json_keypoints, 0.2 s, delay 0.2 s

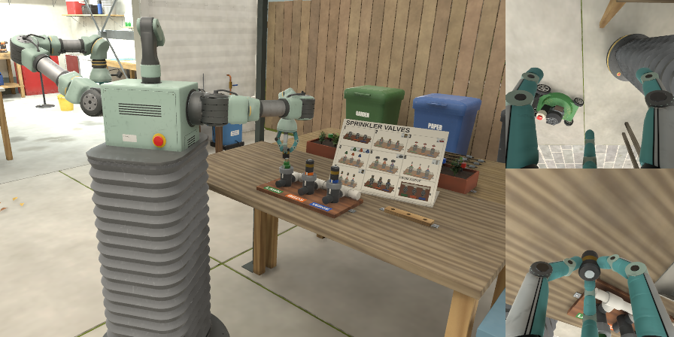R 570 -382 101, 0 0 -100, -47 -88 0, 25, tips 0 -21 145, 18 10 145, -17 10 145. L 334 386 312, 0 0 -100, 0 -100 0, 142, tips 0 82 147, 71 -41 147, -71 -41 147. Base. Camera -1280 -651 644, 92 21 -32, 23 -97 2
{"right": {"points": [570.0, -381.9, 221.3, 581.0, -361.7, 101.4, 559.8, -401.8, 101.2], "thumb": [0.0, -21.2, 145.5], "index": [18.1, 10.4, 145.0], "middle": [-17.3, 10.1, 145.0]}, "left": {"points": [334.4, 386.5, 432.5, 334.2, 305.2, 312.6, 334.1, 467.3, 312.3], "thumb": [0.0, 82.0, 146.6], "index": [71.1, -41.1, 146.5], "middle": [-71.1, -41.0, 146.5]}, "base": [0.0, 0.0, 0.000]}

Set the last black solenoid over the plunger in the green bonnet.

{"right": {"points": [448.1, -402.7, 285.4, 443.2, -387.9, 165.5, 452.8, -416.3, 165.4], "thumb": [0.0, 0.8, 134.5], "index": [-8.9, -5.4, 128.0], "middle": [8.6, -5.9, 128.0]}, "left": {"points": [333.5, 385.8, 432.8, 333.4, 304.7, 312.9, 333.3, 466.8, 312.8]}}
